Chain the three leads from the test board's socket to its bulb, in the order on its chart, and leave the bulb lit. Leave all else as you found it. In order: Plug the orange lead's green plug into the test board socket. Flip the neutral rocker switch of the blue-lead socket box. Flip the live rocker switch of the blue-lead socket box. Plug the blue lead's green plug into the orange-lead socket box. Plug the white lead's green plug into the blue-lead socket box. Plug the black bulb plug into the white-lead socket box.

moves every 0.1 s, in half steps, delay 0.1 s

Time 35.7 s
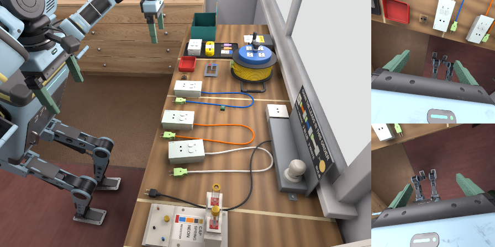C547 R424584355500600500487500401110e392561293 L469596458500600500488500401110e425567516

hold
B504500500
B516500500
B531500500
B544500500
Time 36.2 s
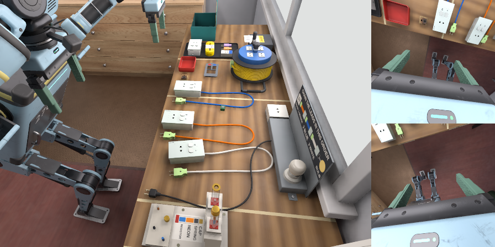C547 R427583355500600500487500401110e395561292 L472595458500600500488500401110e427567516

B553500500
B557500500
B557500501
B552500501
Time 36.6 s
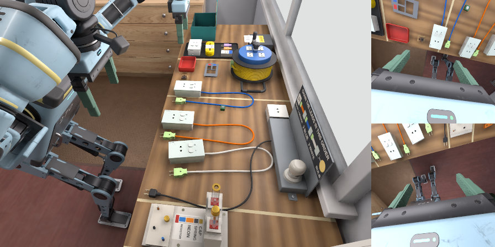C547 R452584352500600500487500401110e416561290 L496596455500600500488500401110e449567513

B543500500
B531500500
B516500500
hold
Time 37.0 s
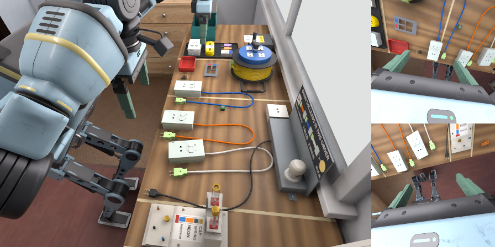C547 R470584350499600500488500401110e436561287 L514596453499600501488500401110e468567510

hold
hold
hold
hold
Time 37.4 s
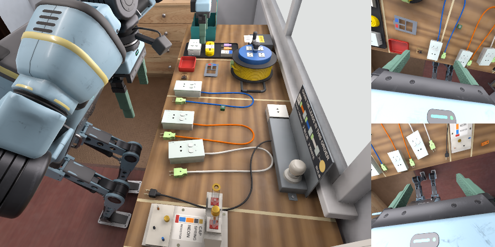C547 R468584350500600500488500401110e437561287 L513596453500600500488500401110e469567510

hold
hold
L488514481500500507460
L479530458502500513460
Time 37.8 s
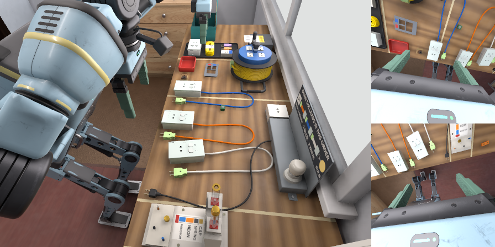C547 R469584350500600500488500401110e437561287 L513596452499600500488500401110e469567510

L469542438502500519460
L460550427502500523460
L458554424504500525462e532510449
L458554421502500526500e532512443
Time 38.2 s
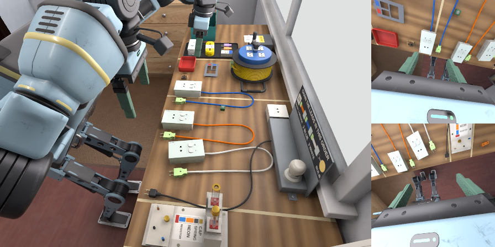C547 R469584350500600500488500401110e437561287 L505606439484599503488501401070e474569503

L458554421502500526500e532518443
L457554420502500526500e535526436
L458554421502500526500e532530436
L458554421502500526500e526528435
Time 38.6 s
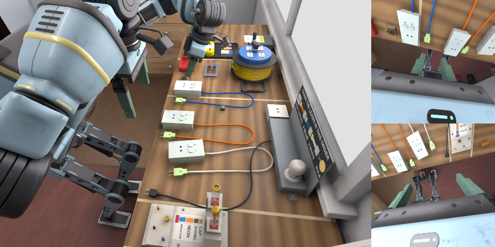C547 R469584350500600500488500401110e437561287 L496618421465594505488500401038e481573490

L458552421504500525500
L458552421504500525500
L458552421502500526500
L459552423501500524500
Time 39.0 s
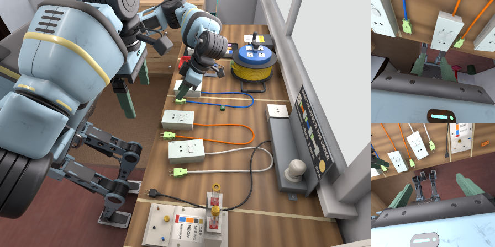C547 R469584350500600500488500401110e437561287 L487629404448585507487501401038e487580475

L459552423501498524500e509546426
L462548426502498523500
L469540438502500519500
L476530455501500514500
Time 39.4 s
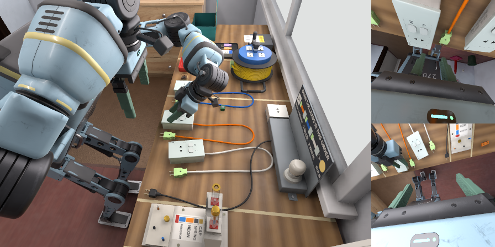C547 R469584350500600500488500401110e437561287 L478640388433574508488500401038e489591458

L488516477
hold
L500500500500500500500
hold
hold
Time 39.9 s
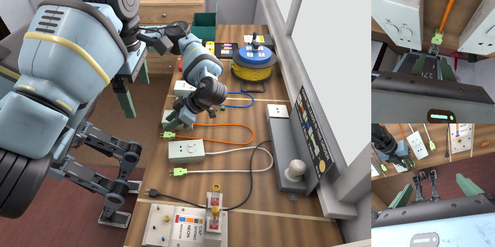C547 R469584350500600500488500401110e437561287 L476643384430571509488500401038e489596452

L499522498
L496542498
L494552499
L497552500
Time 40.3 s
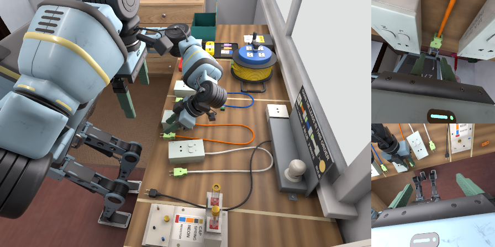C547 R469584350500600500488500401110e437561287 L475647383430571509488500401038e489598451

L500544500e499514496
L503532500e499510496
L502516499
hold
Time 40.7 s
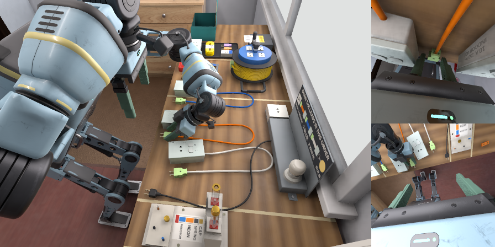C547 R469584350500600500488500401110e437561287 L475656383430571509488500401038e489603451

hold
L500498500500500500462
hold
hold
hold
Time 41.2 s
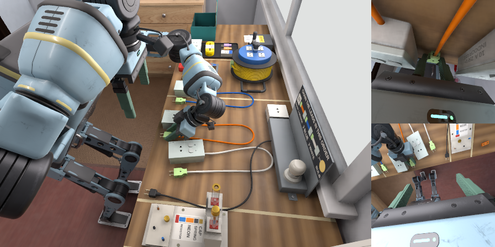C547 R469584350500600500488500401110e437561287 L475657383430571509488500401027e489603450

hold
hold
L501476502499500488500
L503450500497500480500
L510426500496500471500
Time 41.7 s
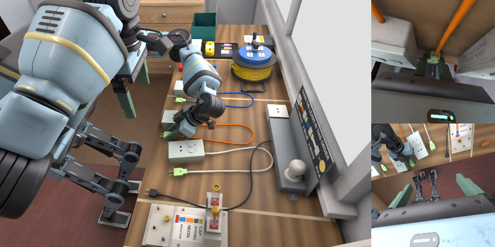C547 R469584350500600500488500401110e437561287 L475655383432573508488500401027e489601451

L518420501496500465500
L543432508497500462500e488424521
L571456514494500462500e489436518
L596480521495500464500
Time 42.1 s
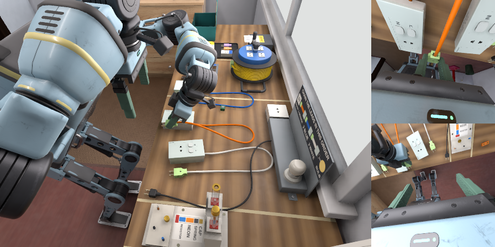C547 R469584350500600500488500401110e437561287 L480640384452588506488500401027e488585456

L611494524495500464500
L618500527496500465500
L619500525495500464500
L618498524495500464500e497488510
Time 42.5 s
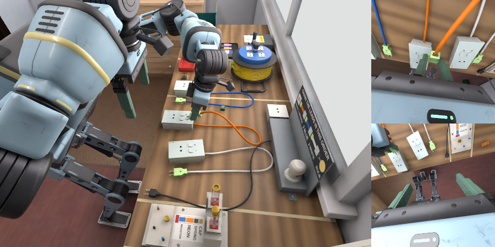C547 R469584350500600500488500401110e437561287 L503637389477597502488500401027e487580459

L619498525495500464500e498488504
L619498525497500462500
L619498525497500462500
L616494525495500464500
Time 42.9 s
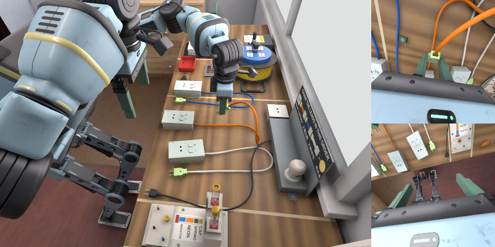C547 R469584350500600500488500401110e437561287 L529637394504600499488500401027e487579461

L616496525495500464500
L618498524495500464500
L618502524495500464500
L617508522495500464500
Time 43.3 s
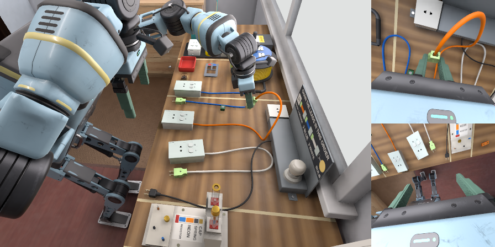C547 R469584350500600500488500401110e437561287 L554636400530595496488500401027e488581461

L611514521495500464500
L592516519496500468500
L564516512498500477500
L534510505499500488500
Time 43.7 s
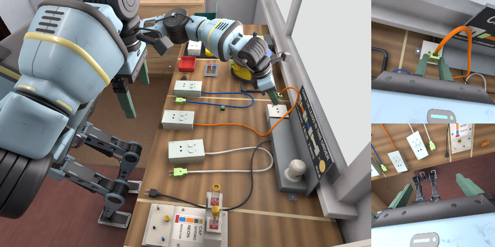C547 R469584350500600500488500401110e437561287 L577638405552585493488500401027e489588458

hold
L502502499
hold
hold
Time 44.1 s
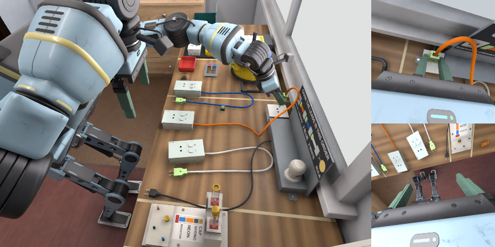C547 R469584350500600500488500401110e437561287 L582640406557582493487500401027e489591456

hold
hold
L495504494
L492510489499498498500
L493514490
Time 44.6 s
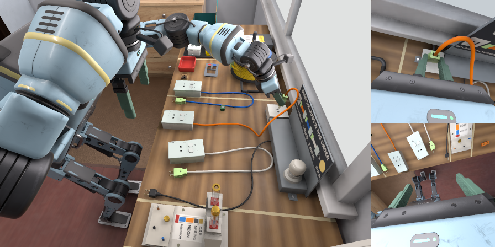C547 R469584350500600500488500401110e437561287 L581641405557582493488500401027e489591456

L498512497
L500512500
L501510502
L501508502
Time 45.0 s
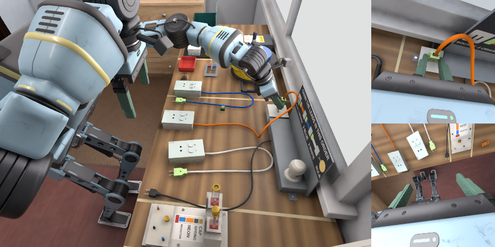C547 R469584350500600500488500401110e437561287 L581643404557582493488499401027e489592457

L500506500
L500504503
hold
L501504504500500503500
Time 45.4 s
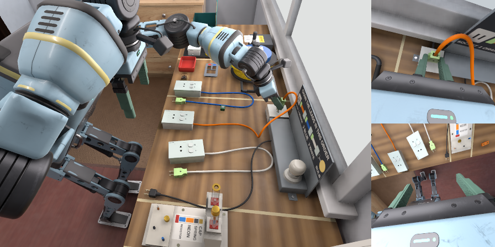C547 R469584350500600500488500401110e437561287 L581644404558581492488499401027e489592457

L502506506
L504506505500500500500
L507506502500500497500
L507506500501500494500
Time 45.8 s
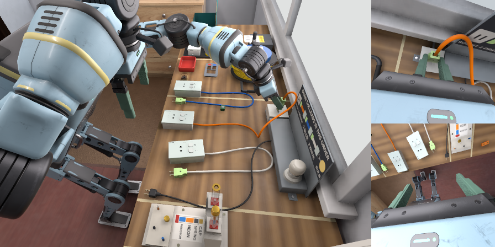C547 R469584350500600500488500401110e437561287 L581644404558581492488499401027e489592457

L506506498500498490500e498490504
L502504499499498486500
L498506501498500484500
L496508501498500484500
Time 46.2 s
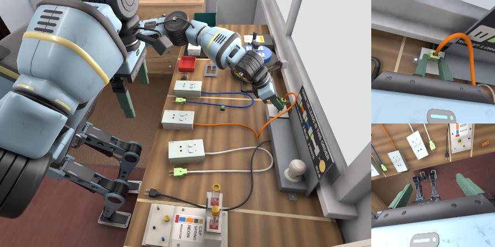C547 R468584350500600500488500401110e437561287 L581644404564576492488500401027e489590459

L496508501498500487500
L496508501500500493500
hold
hold
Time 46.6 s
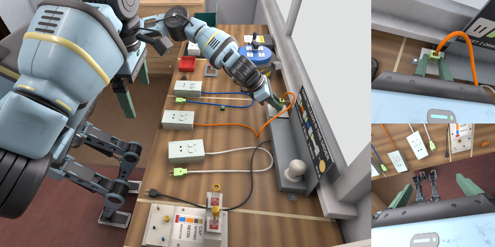C547 R469584350500600500488500401110e437561287 L581645404571570491488500401027e489588463

L500506500500500503500
hold
hold
L498516501
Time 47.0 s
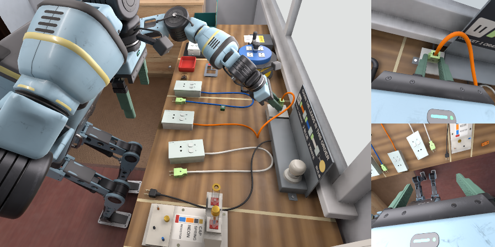C547 R469584350500600500488500401110e437561287 L581645404571570491488499401027e489588463

L498524501
L500532500
L500534500
L500542500
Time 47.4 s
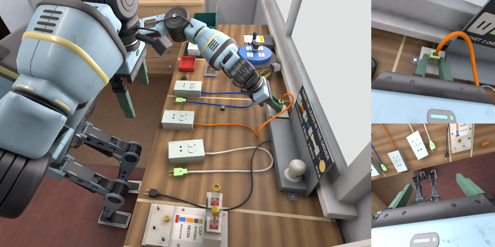C547 R468584350500600500488500401110e437561287 L581646404571569491488499401027e489589463

L500548500
L500542500
L500540500
L500526500
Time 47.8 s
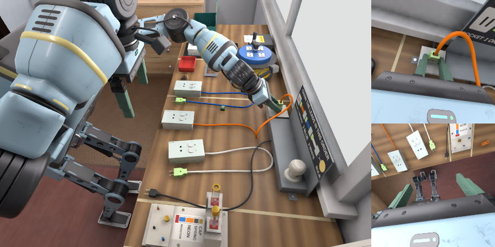C547 R468584350500600500488500401110e437561287 L581648404572568491488499401027e490590463

L500512500
L500504500
L500502500
hold
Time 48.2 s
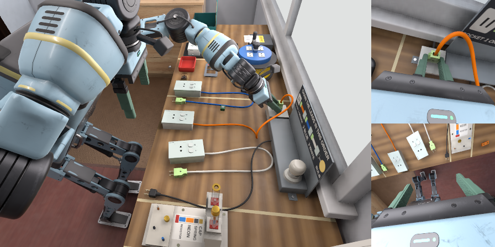C547 R469584350500600500488500401110e437561287 L581648404571570491488499401027e490589463

hold
hold
L500500500501500502515
hold
L500500500
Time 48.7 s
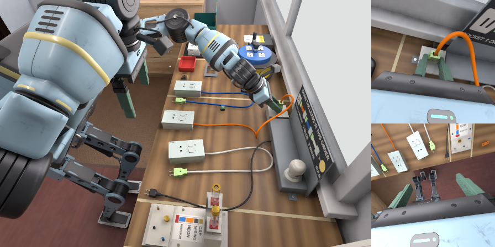C547 R469584350500600500488500401110e437561287 L581648404570571491488499401034e489589463

hold
L496498501
L478490501500500510500
L458480507502500519472
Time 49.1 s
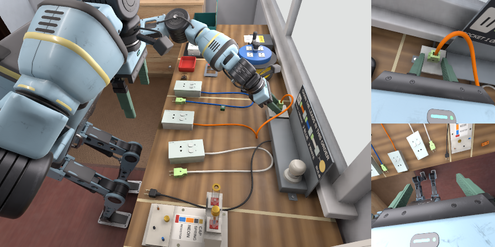C547 R469584350500600500488500401110e437561287 L580648404570571491488500401042e489589463

L433478518503500528500
L417484533505500534500
L411494545505500536500
L407502553504500539500e487474560
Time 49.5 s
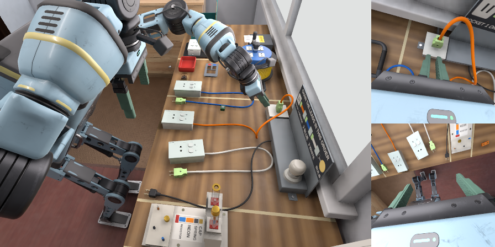C547 R469584350500600500488500401110e437561287 L567643408556583493488500401014e488582471

L406504555504502539500e486480561
L406504558504502539500e486486558
L406504558504500539500e483488558
L405502557506500538500
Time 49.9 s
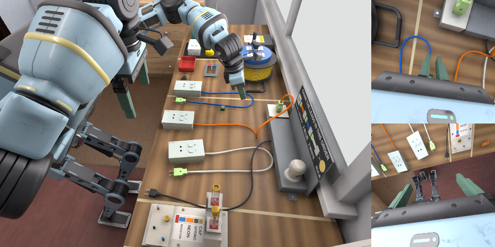C547 R469584350500600500488500401110e437561287 L547644420531595496487499401014e485578484

L403502558506500538500
L405502557504500539500
L406500558504500539500
L406500558506500541500e481500544
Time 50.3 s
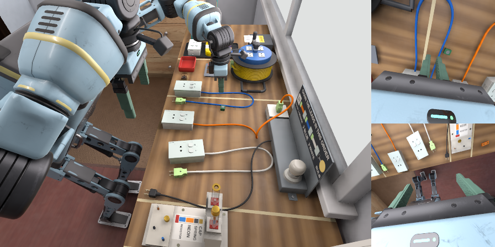C547 R469584350500600500488500401110e437561287 L527644432504600499487500401014e481577496

L406500558504500539500
L411500555505500536500
L425498547506500531500
L442498533504500525500
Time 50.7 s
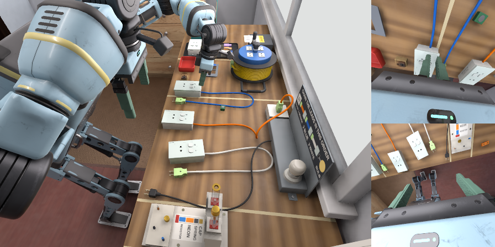C547 R469584350500600500488500401110e437561287 L507643444477597503487499401014e477578506

L470500517
L492502506501500504500
hold
L500500500
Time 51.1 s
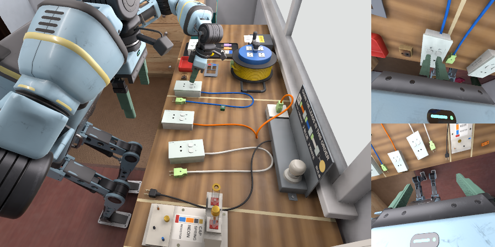C547 R469584350500600500488500401110e437561287 L500643449467594504487500401014e475580510

L500502500e499494498
L497512500e500496497
L495524496
L496526498
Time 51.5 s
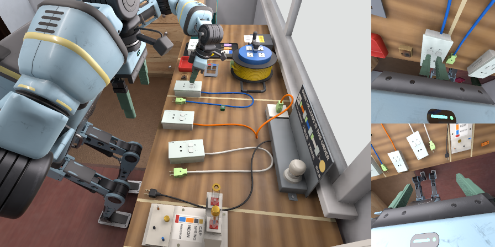C547 R469584350500600500488500401110e437561287 L500644449466594504487500401014e475579510

L499522498
L502518499
L500520500
L500518500
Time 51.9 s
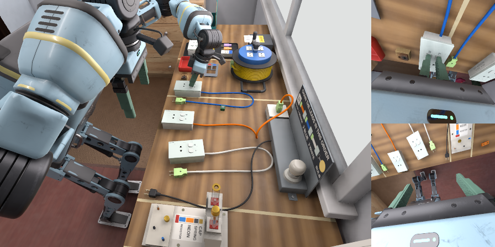C547 R469584350500600500488500401110e437561287 L499648449466594504487500401014e476581510

L500514500
L498496501501500504500
L496476498500500510522
L485462484502500519500
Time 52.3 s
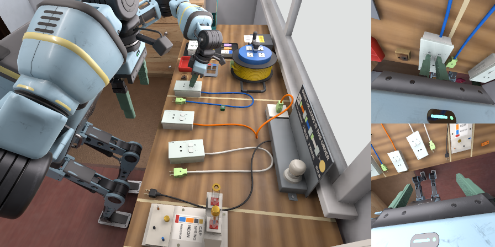C547 R469584350500600500488500401110e437561287 L499648449465594505487500401014e476581509

L473462470502500526500
L464482459504500529500e522496456
L461502454504500532500
L462510453504500532500
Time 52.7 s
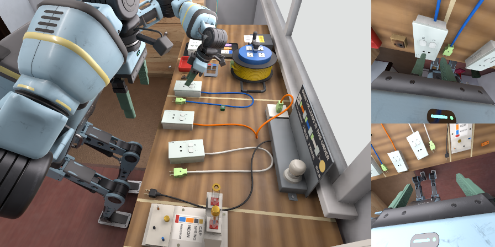C547 R469584350500600500488500401110e437561287 L494641443450586506487500401036e479580503

L464510455504500529500
L471508464502500523500
L478506474502500516500
L488502487502500509500
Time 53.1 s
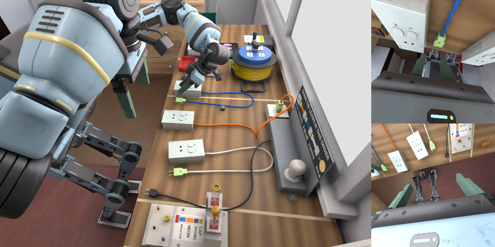C547 R469584350500600500488500401110e437561287 L486644434433573509487500401036e484585494

L496500495500500503500
hold
hold
L501522502500500500503e502504496
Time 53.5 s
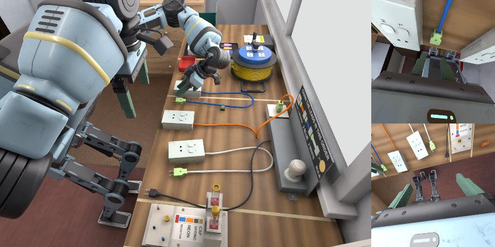C547 R469584350500600500488500401110e437561287 L485644432430571509487500401036e485586492

L501542504
L501550504
L501546502
L500540500
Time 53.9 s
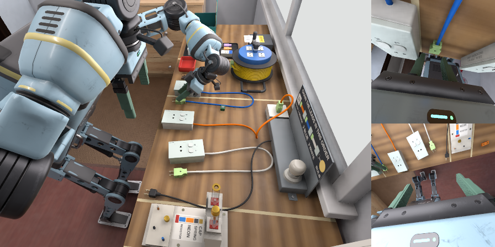C547 R469584350500600500488500401110e437561287 L485652433430571509487500401039e486589492

L500530500
L500516500
hold
hold
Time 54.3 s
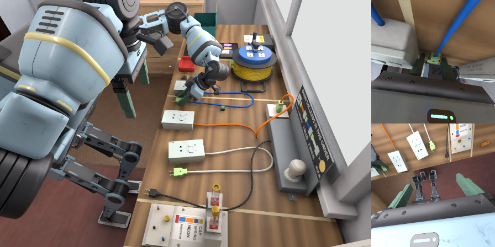C547 R469584350500600500488500401110e437561287 L485657433430571509487500401039e487593491

L500500500500500500461
hold
hold
hold
hold
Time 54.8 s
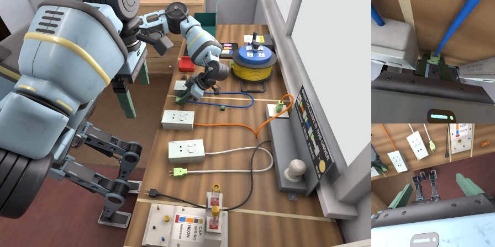C547 R469584350500600500488500401110e437561287 L485657433430571509487500401027e487593491

hold
L502486499498500491500
L504470499497500480500e488460514
L504456499497500472500e481444522
L504448499496500468500
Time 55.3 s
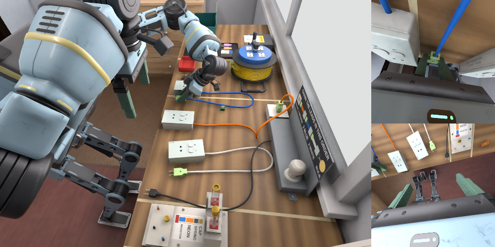C547 R469584350500600500488500401110e437561287 L485653432437577508487500401027e486589493

L507444500495500464500
L509442498495498464500
L509444498495498464500
L508446497496500465500e477474530
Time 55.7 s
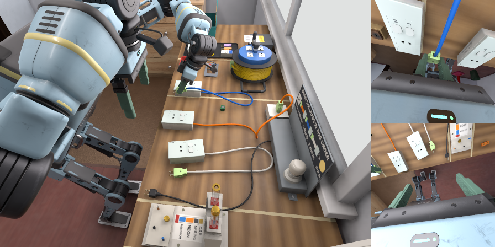C547 R469584350500600500488500401110e437561287 L487641432460591505487500401027e480577499

L505450494495500466500e484488525
L503460488494500465500e487494520
L502472479495500464500e494498509
L498480471495500464500e500498497
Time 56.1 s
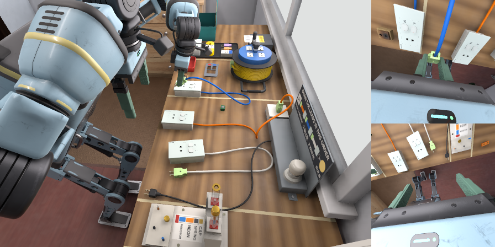C547 R469584350500600500488500401110e437561287 L488631430486599501487499401027e476573504

L495494464495500464500e508502487
L493506458495498464500e514504475
L490516450495498464500
L486522445495500464500
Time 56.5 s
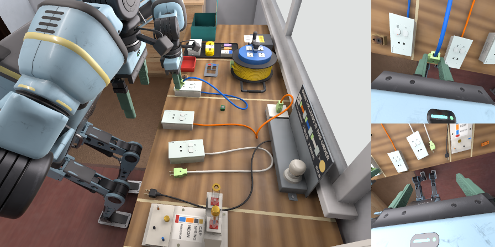C547 R469584350500600500488500401110e437561287 L487631422513599498488499401027e477573502

L485522444495500464500
L486522445495500464500
L486524445495500464500e521502419
L488522447495500466500e523514418
